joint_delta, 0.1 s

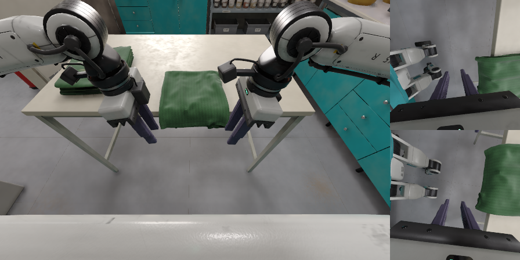R joints 92 42 -83 121 -82 88 -12, 368 -105 884, 0 15 -99, 100 2 0, 36. L joints 93 45 -84 121 -81 88 -11, 370 123 886, 0 -15 -99, 100 4 -1, 36. Torso joints 266. Base. Head 0 55. Camera 142 0 1225, 57 0 -82, 0 -100 0

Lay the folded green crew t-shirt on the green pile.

R486533511504511483483500 L487531510501513483483500
